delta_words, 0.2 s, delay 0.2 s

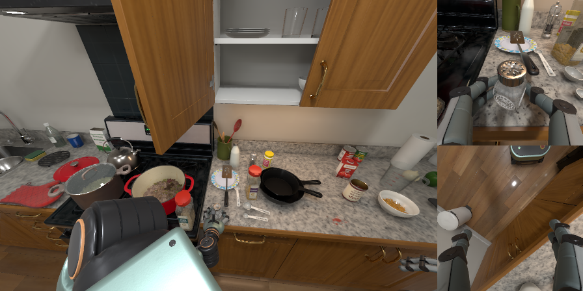R 615 562 117, 0 100 0, -64 0 77, 126, tips 0 -75 146, 12 74 147, -12 74 147. L -10 700 432, 11 43 89, 99 0 -13, 39, tips 0 30 145, 12 -24 146, -12 -28 146. Camera 1643, 0 57 82, 100 0 0

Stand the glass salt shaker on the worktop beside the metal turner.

R right 0 L up 1 tipaway 0 open 2t500501500i500498500m500499500
